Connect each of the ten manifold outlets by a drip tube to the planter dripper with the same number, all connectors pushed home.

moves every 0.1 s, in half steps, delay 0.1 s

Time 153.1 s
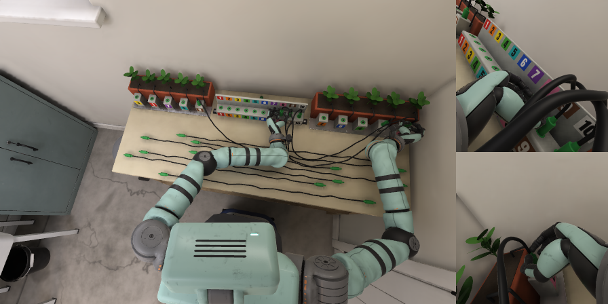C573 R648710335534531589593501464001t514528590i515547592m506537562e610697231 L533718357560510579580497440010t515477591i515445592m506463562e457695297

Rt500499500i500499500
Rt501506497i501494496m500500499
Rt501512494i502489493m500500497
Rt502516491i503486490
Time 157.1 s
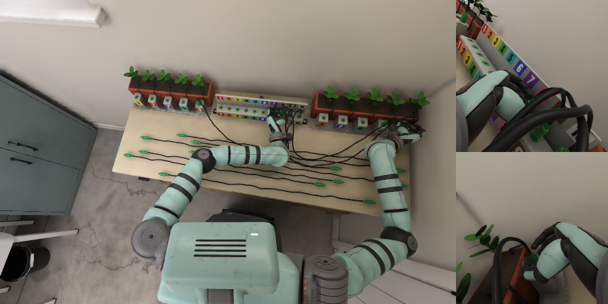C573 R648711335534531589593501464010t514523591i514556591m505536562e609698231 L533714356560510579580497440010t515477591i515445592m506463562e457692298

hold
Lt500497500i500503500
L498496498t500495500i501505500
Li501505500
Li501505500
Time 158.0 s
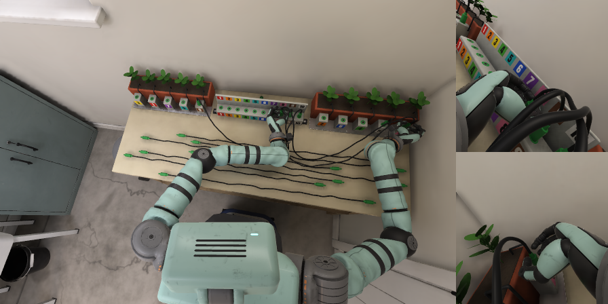C573 R648711335534531589593501464010t514523591i514556591m505536562e609698231 L533714356560510579580497440000t515471591i515454592m506463562e457692298

Lt500498498i501503498
Lt501490495i502510494m500500498
Lt502485491i503515490m500500497
Lt502484491i503515489
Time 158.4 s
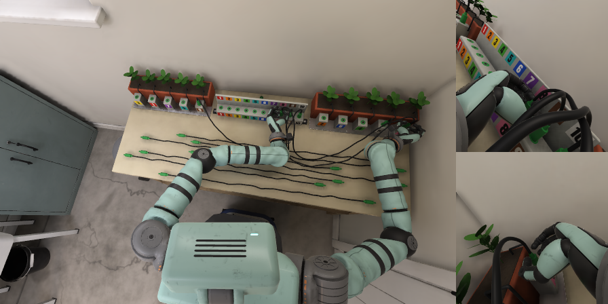C573 R648711335534531589593501464010t514523591i514556591m505536562e609698231 L533714356560510579580497440000t515470590i516456592m506463560e457692298

Li503514490m500500497
hold
Lm500500497
hold
Lm500500497
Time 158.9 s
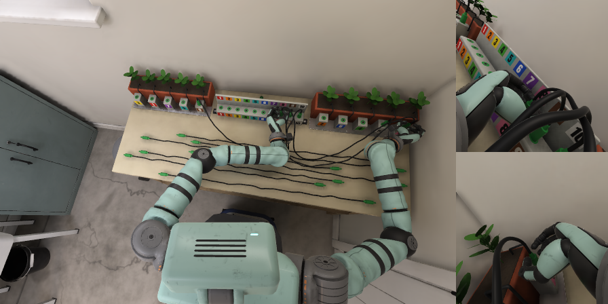C573 R648711335534531589593501464010t514523591i514556591m505536562e609698231 L533714356560510579580497440000t515470590i516456591m506463557e457692298

hold
hold
Lm500500498
hold
L500500500
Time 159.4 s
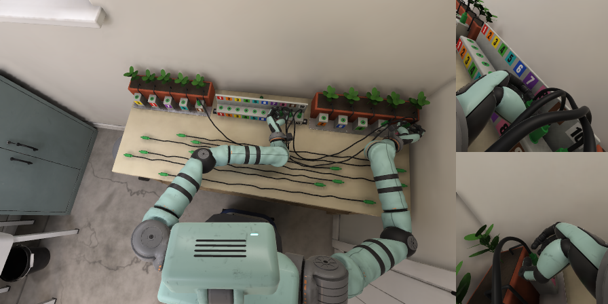C573 R648711335534531589593501464010t514523591i514556591m505536562e609698231 L533714356560510579580497440000t515470590i516456591m506463554e457692298

L502504500
L500510500
L498518500
L498524502
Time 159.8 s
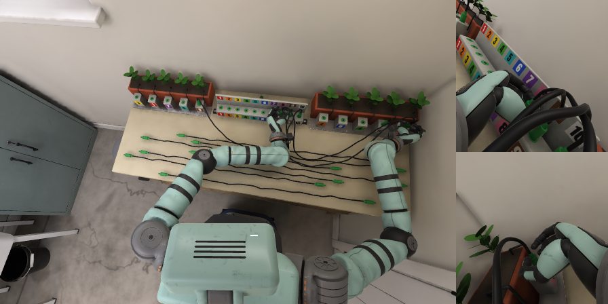C573 R647711335534531589593502464010t514523591i514556591m505536562e609698232 L534714357560510579580497440000t515470590i516456591m506463553e458693297

L498526504
L497526506
L495520506
L494520501
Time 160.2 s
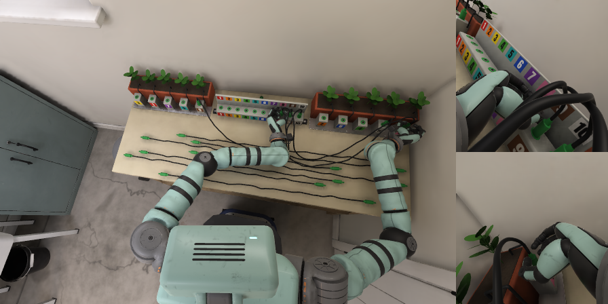C573 R647711334534531589593502464010t514523591i514556591m505536562e609698232 L534716357561510579579497439000t517469589i516457590m506463553e458694296

L494518499t500486493i503513492m500499500
L494508497t499490496i502508495m500500502
L496498496t498500499i500497499m499500505
L496494496t497506502i499489501m500502507
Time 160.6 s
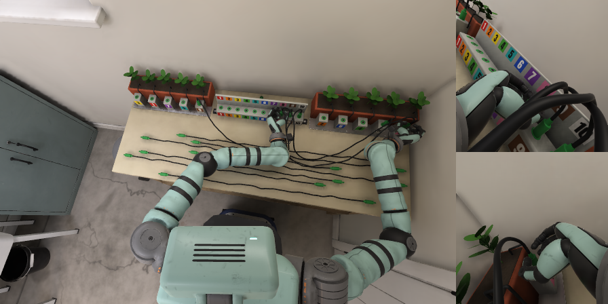C573 R647711335534531589593501464010t514523591i514556591m505536562e609699232 L534716357561511579579497439000t518470589i516456591m506463554e458694297

L496492496t497507502i498488501m500501507
Lt497507502i498489501m500500505
L495490493t498504500i499496500
Lt500501500
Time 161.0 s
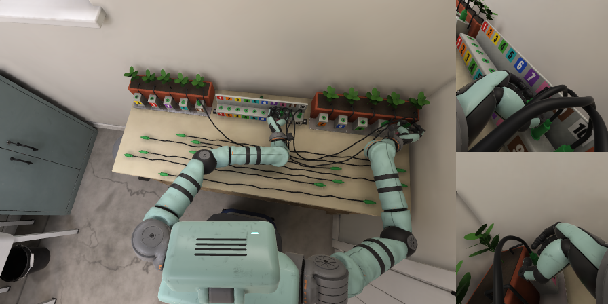C573 R648711335534531589593501464010t514523591i514556591m505536562e610698231 L534716357560511579580497440009t515476591i514445592m506464561e457694297

Li500501500
L498498498i500501500
hold
hold
R493496489 L491496489e498494504
